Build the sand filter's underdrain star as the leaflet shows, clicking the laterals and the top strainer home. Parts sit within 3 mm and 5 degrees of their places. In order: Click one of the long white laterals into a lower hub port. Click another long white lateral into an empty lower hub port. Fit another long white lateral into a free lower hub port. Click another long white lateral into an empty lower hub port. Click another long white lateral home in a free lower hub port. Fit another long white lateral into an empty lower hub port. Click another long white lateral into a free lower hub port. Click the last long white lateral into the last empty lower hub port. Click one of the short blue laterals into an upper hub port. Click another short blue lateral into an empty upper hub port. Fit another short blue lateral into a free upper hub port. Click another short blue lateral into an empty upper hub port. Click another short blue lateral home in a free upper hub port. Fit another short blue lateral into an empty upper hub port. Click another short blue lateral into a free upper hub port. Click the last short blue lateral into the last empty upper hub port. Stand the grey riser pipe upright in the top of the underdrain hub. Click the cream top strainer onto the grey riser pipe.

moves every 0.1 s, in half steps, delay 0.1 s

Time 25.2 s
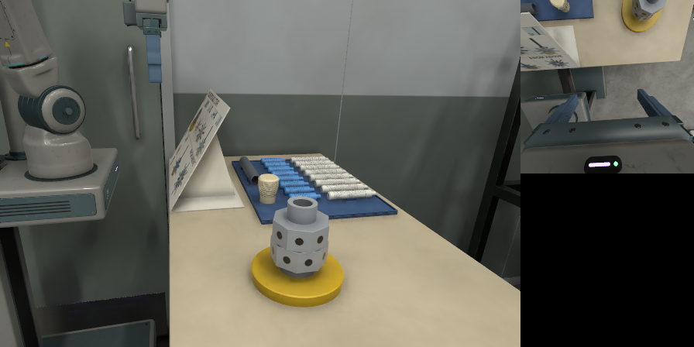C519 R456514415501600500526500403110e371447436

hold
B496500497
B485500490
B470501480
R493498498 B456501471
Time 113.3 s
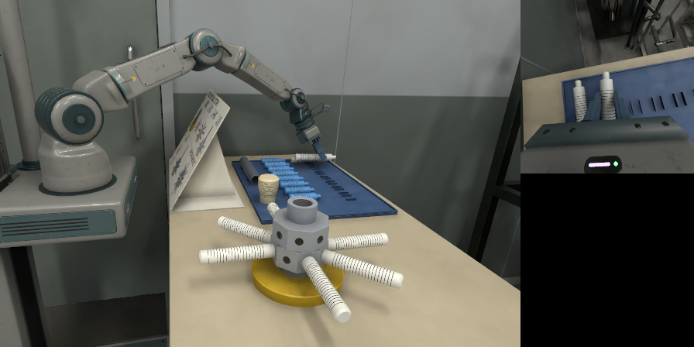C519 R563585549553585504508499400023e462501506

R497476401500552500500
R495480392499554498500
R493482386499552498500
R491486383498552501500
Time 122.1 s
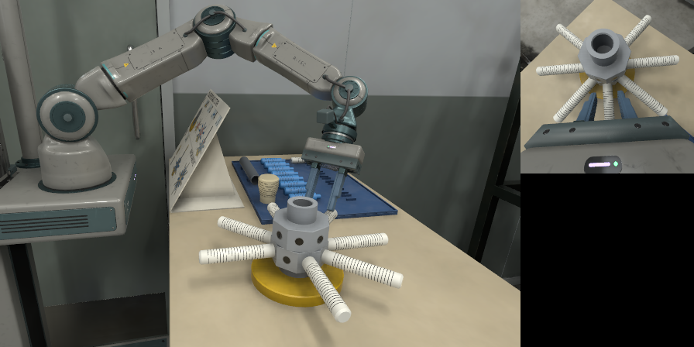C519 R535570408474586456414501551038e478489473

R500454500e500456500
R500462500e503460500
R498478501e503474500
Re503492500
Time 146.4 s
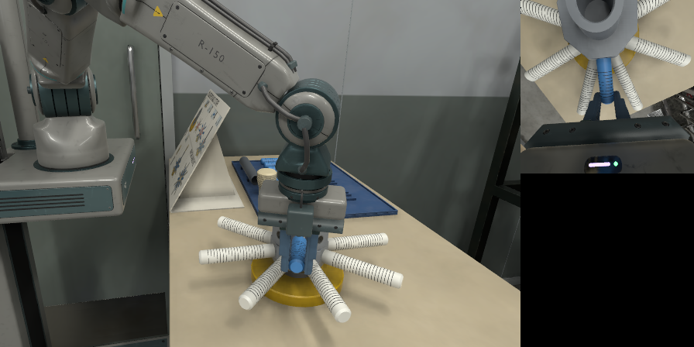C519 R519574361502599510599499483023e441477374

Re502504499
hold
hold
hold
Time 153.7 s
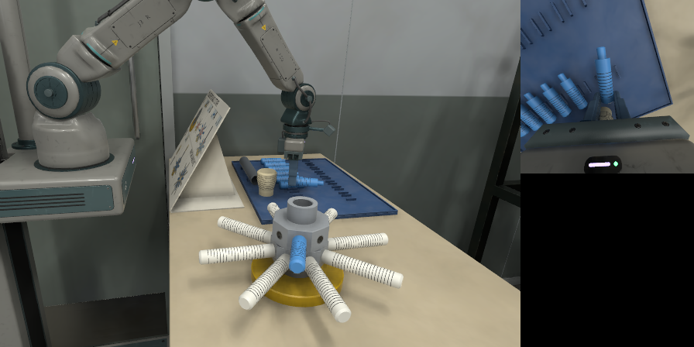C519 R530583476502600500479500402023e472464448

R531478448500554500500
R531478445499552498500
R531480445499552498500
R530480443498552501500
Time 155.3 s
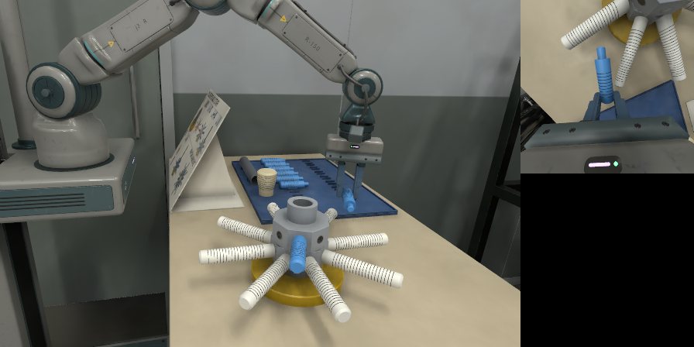C519 R554572426500600498403500523023e478472437

R506504451499552498500
R503506456499552498500
R497506465500550500500
R494504472500546500500
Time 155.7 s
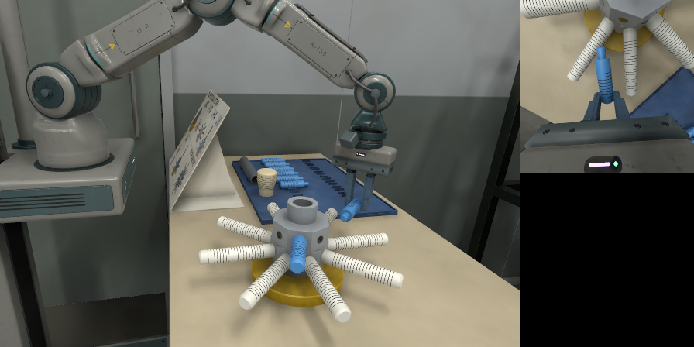C519 R556573416499600498419500558023e480476435

R492504479500538500500
R491504487500528500500
R490504493500516500500
R490502493498506501500
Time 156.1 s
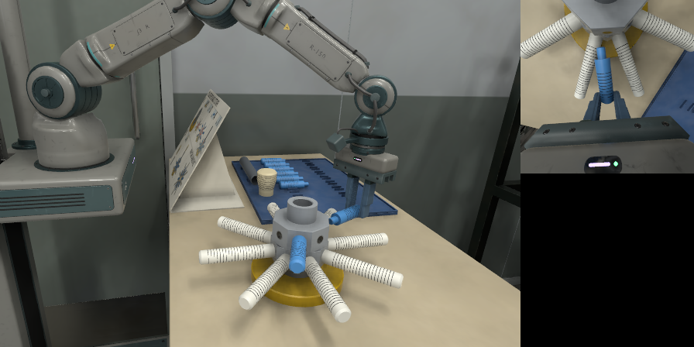C519 R555574411499600499439500579023e481477435

R491502494
R496500498500500500500
R499500498
hold
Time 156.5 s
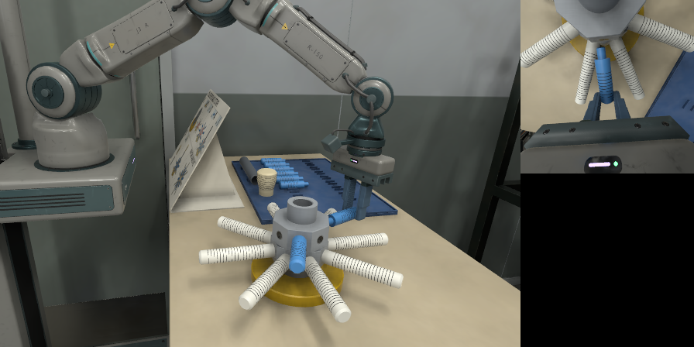C519 R553575410498600499441500581023e480476435

hold
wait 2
R498498501500502500500
R495494504
R494494505500502500500
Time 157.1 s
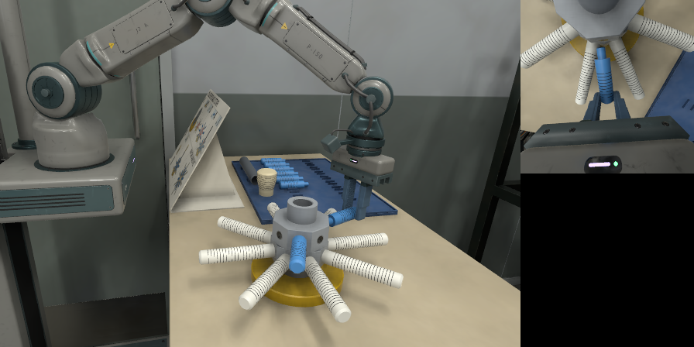C519 R553575410499600499441500581023e480476435

R490496500500502500500
R489498495
R490498493
R490500493
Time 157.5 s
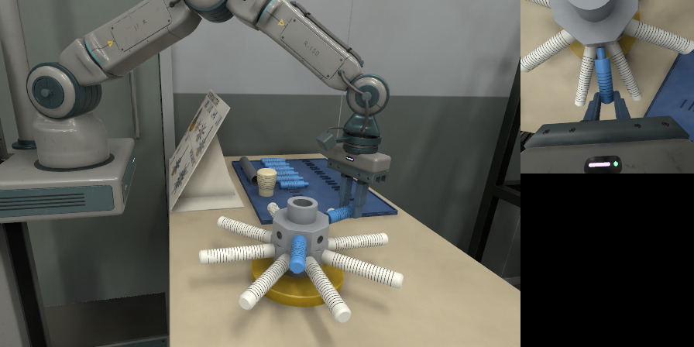C519 R551574410499600499442500582023e479474435

R490500493
R491500494
R491500494
R491500494e493494490
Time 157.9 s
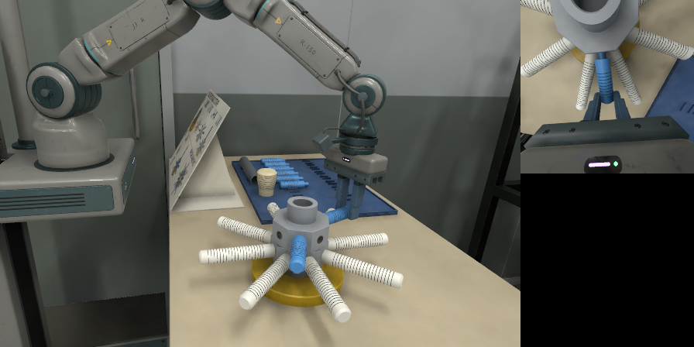C519 R549574409499600499442500582023e478473434

R490500493
R490500493
R490500493
R486500491
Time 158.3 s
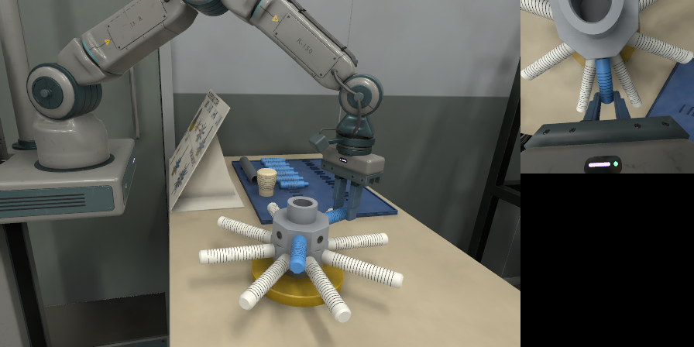C519 R548574408499600499442500582023e477471433

R483500487
R479500485
R477502482
R497498500500500500500 B500500500
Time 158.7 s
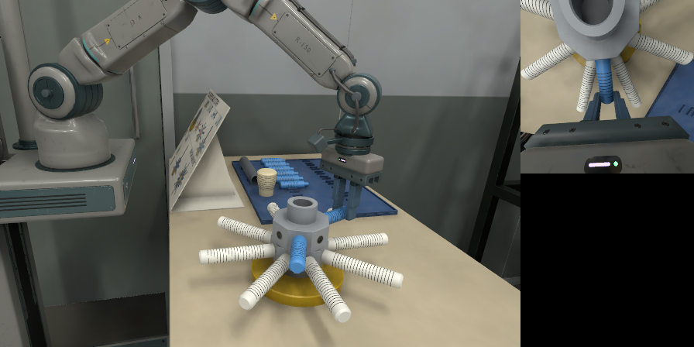C519 R548574407501600500441501581023e476470432

R497500500500502503500
hold
R496500498
hold
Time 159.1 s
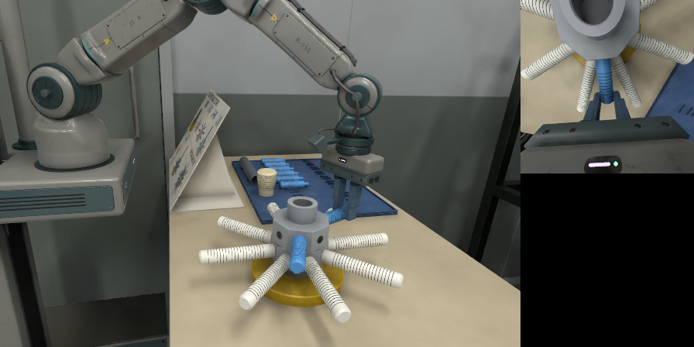C519 R548574407500600500442500581023e476471432

hold
R500502500498502504500
R502502503
R503502500
hold
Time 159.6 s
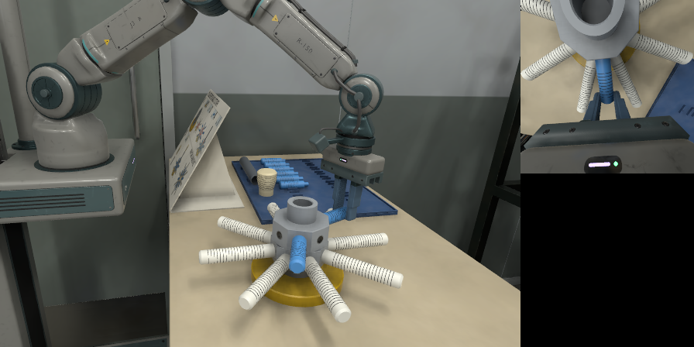C519 R548574407499600499442500582023e477471433

R502502503
hold
R502502503500502500515
hold
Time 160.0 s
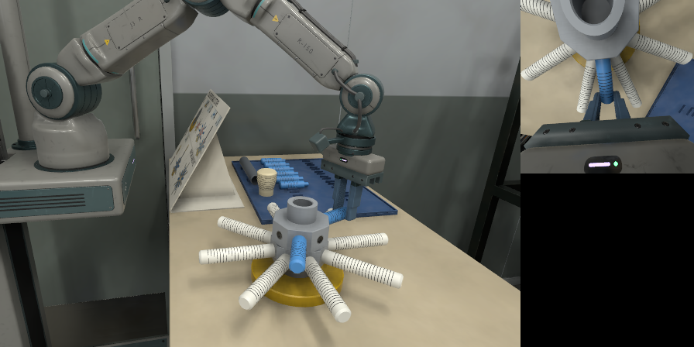C519 R548574407499600499442500582023e477472433

R503500500
hold
R499496498
R500480500
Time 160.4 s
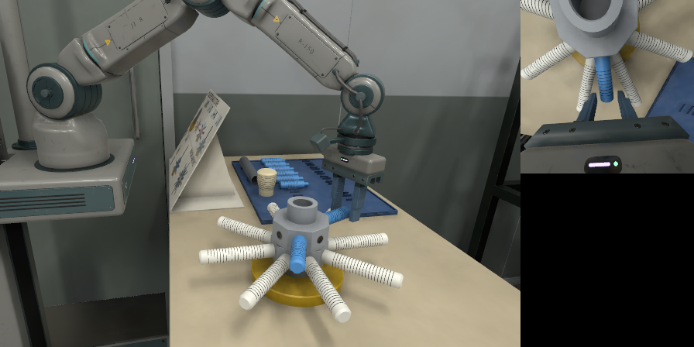C519 R548574408499600499443500582038e477472433

R500464500500498500500
R500466500500492500500
R500476503500484500500
R500484507500472500500
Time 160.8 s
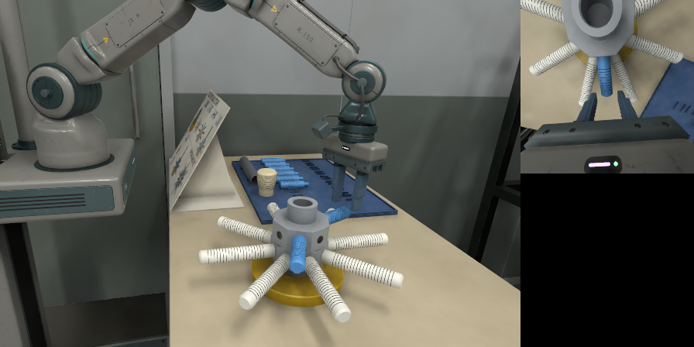C519 R548568408499600499439500580038e476469433

R498484514500460500500
R496486525500452500500
R494488536500450500500
R493492548500448500500
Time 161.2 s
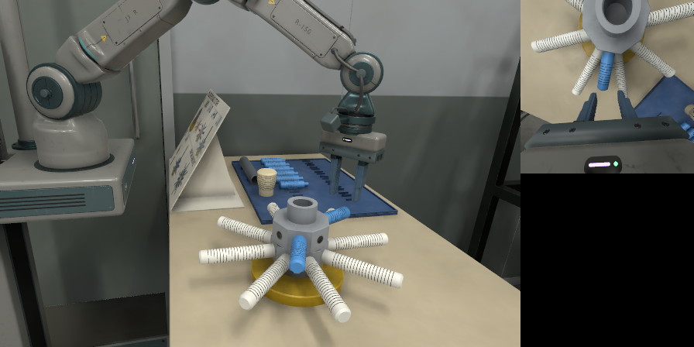C519 R547565412499600498418500558038e474466434

R492494553500448500500
R489498560501448502500
R490498567501448502500
R489500573500448500500
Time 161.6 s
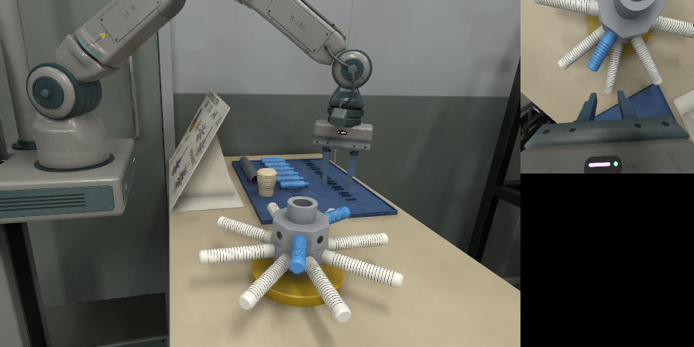C519 R545564423499600498403500523038e471462436

R487502574500448500500
R487502574500448500500
R488504575503448500500e491490511
R487504577503448500500e493492510
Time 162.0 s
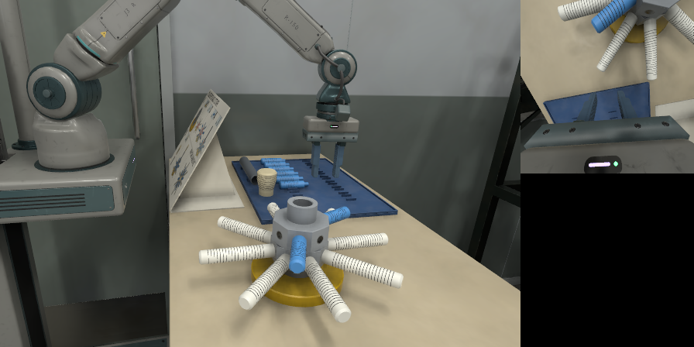C519 R542564439500600498401500484038e468459441

R485504578500448500500e495492516
R485506581500448500500
R485508581500448500500
R484510576500448500500
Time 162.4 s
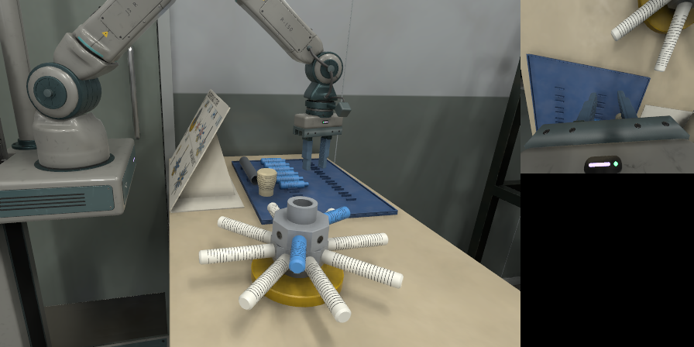C519 R539565456501600498415500447038e467457445

R484512576501448502500
R482514573501448502500
R480514571500448500500
R478516568502448499500
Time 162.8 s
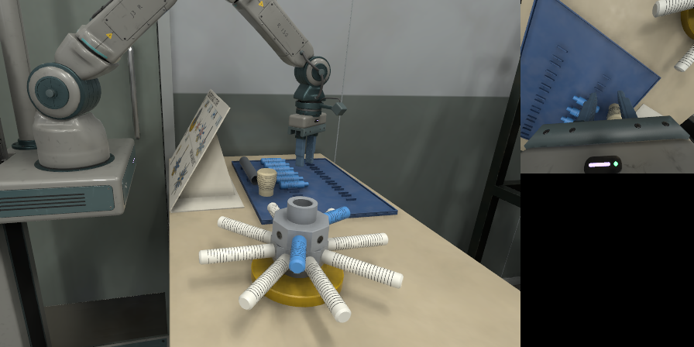C519 R535568470501600498438499422038e467458449

R476518565503448500500
R474520559501448502500
R475522553500448500500
R473526547500450500500
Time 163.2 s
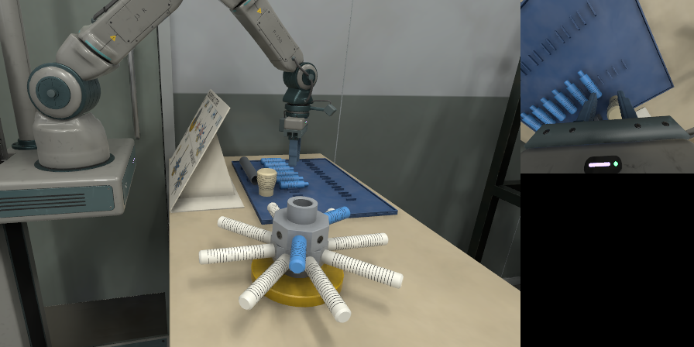C519 R529572486501600499477500403038e468459453

R477528539500452500500
R484528529502456499500
R489526518500462500500e514516492
R493522510501474502500e513516491
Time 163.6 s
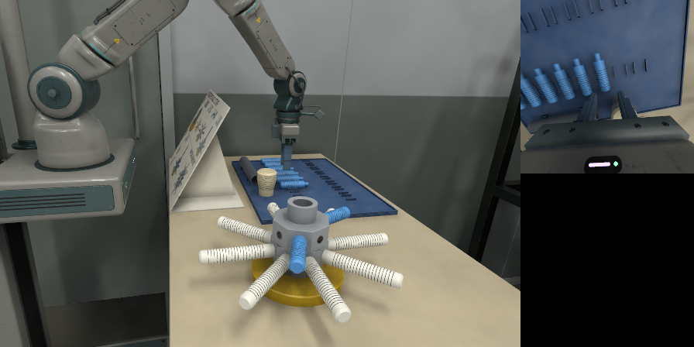C519 R525577493502600500508499400038e470461455

R497520502501484502500
R500520500
R500522500500498500500
R500516500
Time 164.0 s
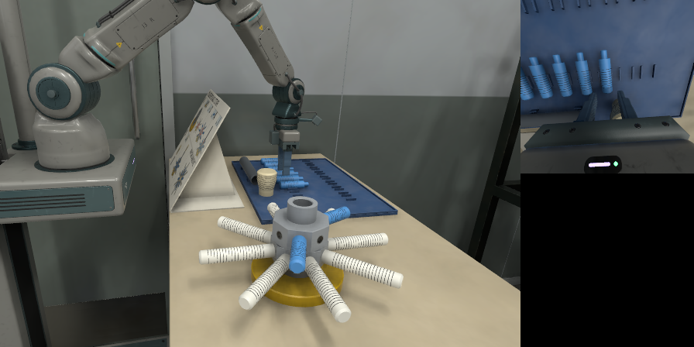C519 R524582494501600500522500402038e472464454

hold
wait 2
R500500500
hold
hold
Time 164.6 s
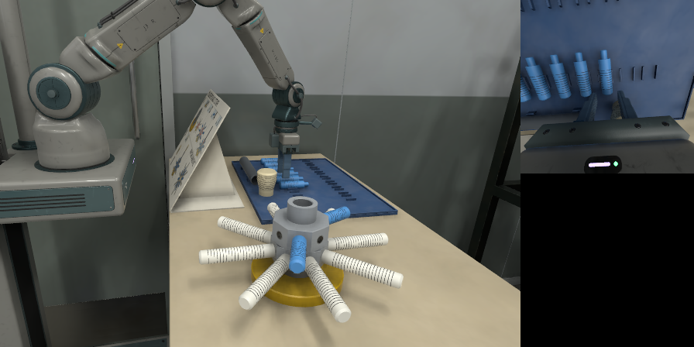C519 R524584494501600500522500402038e473465455

R497518500
R497534500500500497500
R497542500
R499540498
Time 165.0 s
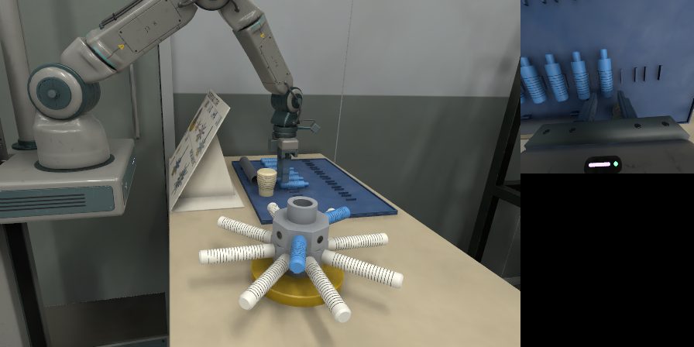C519 R524588494502600500522500402038e474467456

R499530498
R500520500500500500462
R500510500
hold
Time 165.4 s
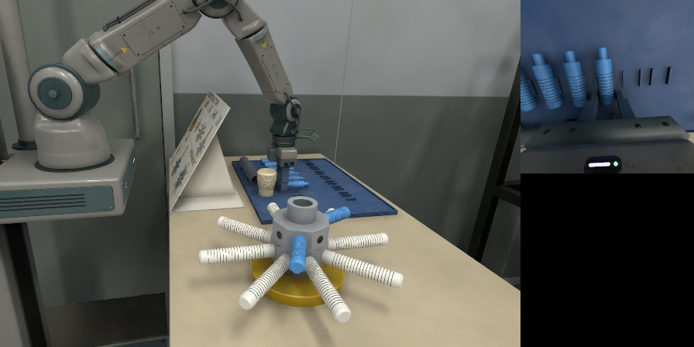C519 R524595494502600500522500402023e476471457

hold
R500498500
R500484500
R500468500500502500500
R502466499500512500500
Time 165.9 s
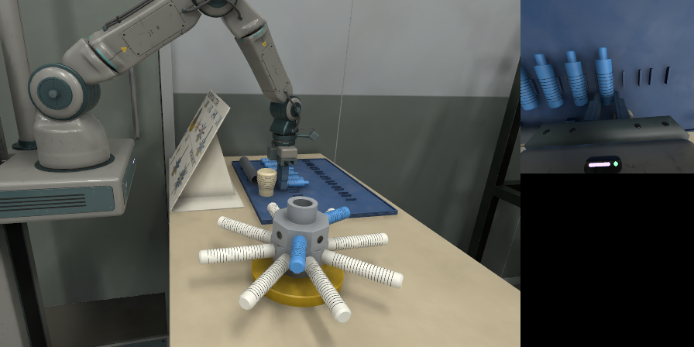C519 R524593494503600500522500402023e476470457

R505474496500522500500
R517476490500534500500
R527474483500546500500
R533474474500550500500
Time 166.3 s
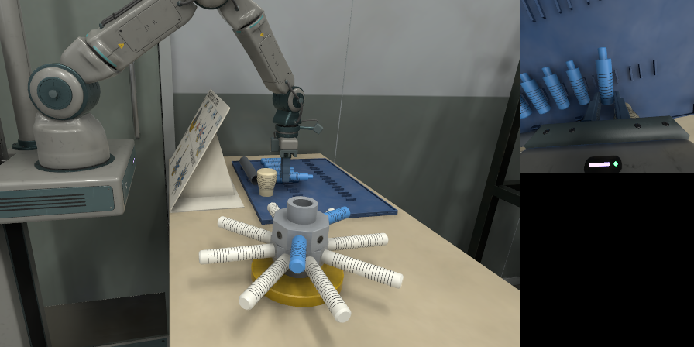C519 R525587493503600500507500400023e474466457

R535478467500552500500
R530480456500552500500e499496486
R524480448500552500500e496492481
R514478441500552500500e491486481
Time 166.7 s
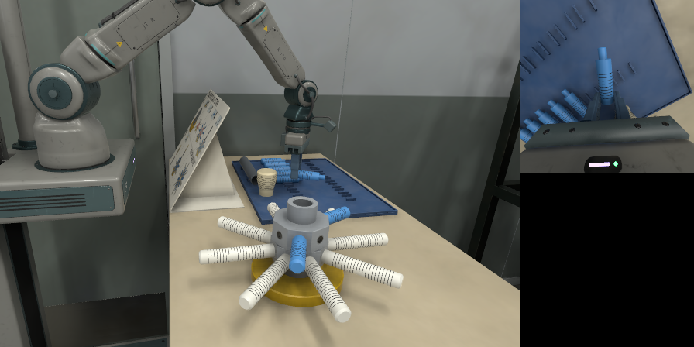C519 R533582485502600499464500407023e473465456

R506478434500554500500e487482479
R500478428500554500500
R498478422500552500500
R495480422498552501500
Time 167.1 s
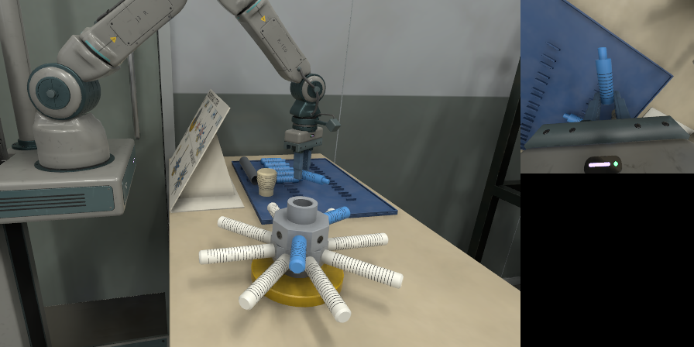C519 R534578473502600499434501425023e470462451

R493484419498552501500
R491486417500552500500
R492488414499552498500
R489492414500552500500
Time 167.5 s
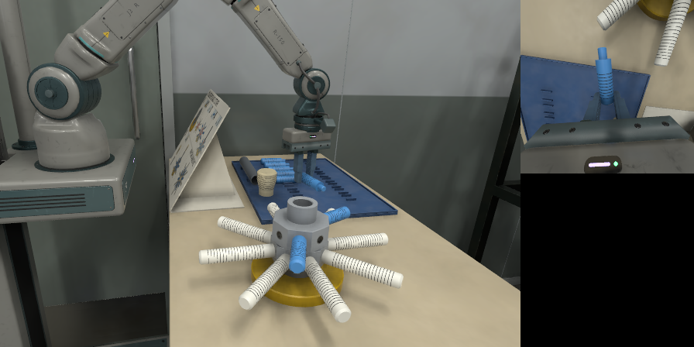C519 R533574453501600499409501460023e467458446

R489494417500552500500
R488498419498550501500
R488502427498546501500
R489506441500538500500
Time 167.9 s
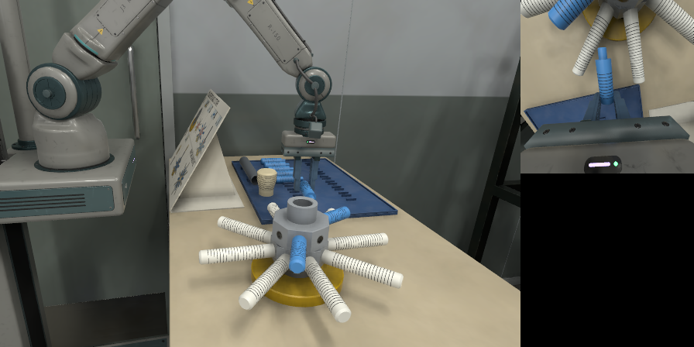C519 R531573435500600498400500496023e466456442

R491508454499528498500
R493506470500516500500
R497504482500506500500
R500502490500502500500
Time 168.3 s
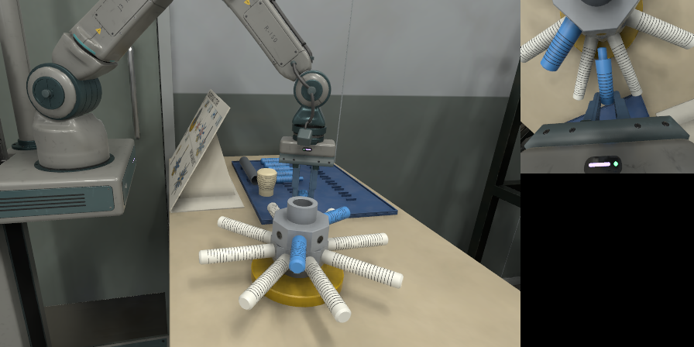C519 R530574426500600498401500514023e466457439

hold
R499500498
hold
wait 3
R500500497e499500491
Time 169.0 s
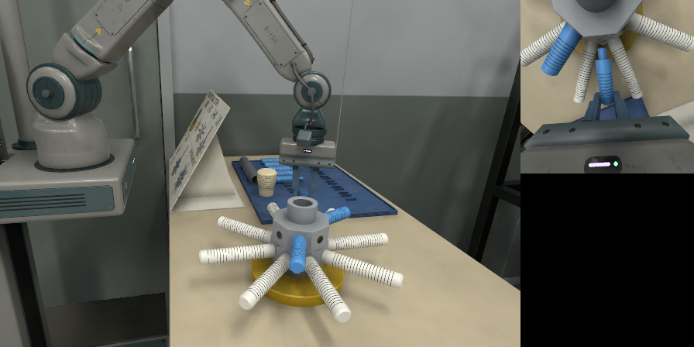C519 R530575425500600498401501515023e466457438

R498500494500502500500
R497500490
R497500490
R499500488
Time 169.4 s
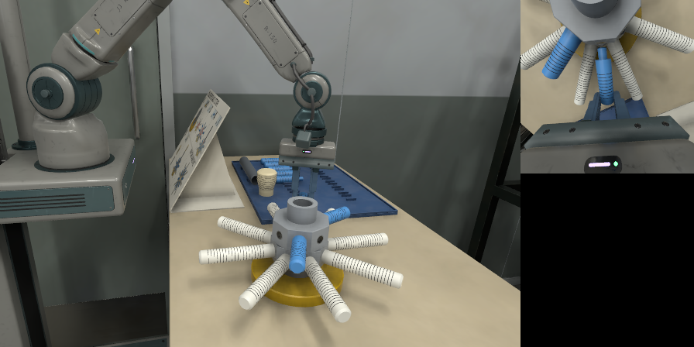C519 R529575424500600498401501516023e466457436

R498500487
R496500488
R497498490
R497498490
